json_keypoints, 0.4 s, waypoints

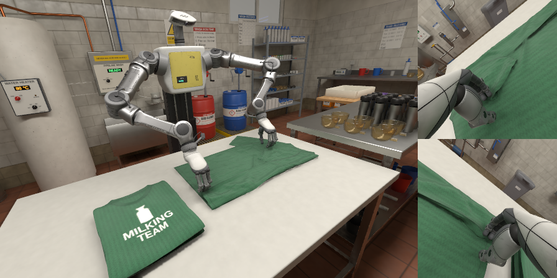R 706 -244 852, -7 0 -100, 100 1 -7, 33, tips 15 26 134, 25 76 135, 7 76 135, -11 76 131. L 574 254 852, -7 0 -100, -100 -1 7, 34, tips 14 -26 134, 25 -76 135, 6 -76 136, -11 -76 131. Base. Camera 1292 -520 1308, -81 45 -37, 51 86 -7
{"right": {"points": [714.4, -244.2, 971.4, 679.4, -244.6, 853.6, 732.7, -244.2, 849.9], "thumb": [14.5, 26.0, 134.3], "index": [25.1, 75.6, 135.4], "middle": [6.7, 75.8, 135.3], "ring": [-11.3, 76.3, 131.3]}, "left": {"points": [581.7, 253.4, 971.5, 546.8, 253.3, 853.5, 600.8, 253.8, 850.0], "thumb": [14.5, -25.6, 134.1], "index": [25.2, -76.1, 135.3], "middle": [6.5, -75.9, 135.5], "ring": [-11.1, -76.4, 131.0]}, "base": [0.0, 0.0, 0.000]}

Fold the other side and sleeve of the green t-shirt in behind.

{"right": {"points": [683.3, -245.1, 979.8, 647.7, -245.6, 862.0, 701.6, -245.1, 858.2], "thumb": [14.7, 25.5, 134.4], "index": [25.1, 75.8, 135.4], "middle": [6.6, 76.0, 135.3], "ring": [-11.2, 76.3, 131.3]}, "left": {"points": [549.9, 253.5, 980.5, 514.5, 253.4, 862.6, 569.1, 253.9, 858.9], "thumb": [14.7, -25.1, 134.1], "index": [25.1, -76.3, 135.3], "middle": [6.5, -76.1, 135.5], "ring": [-11.1, -76.5, 131.0]}, "base": [-0.1, 0.0, 0.000]}
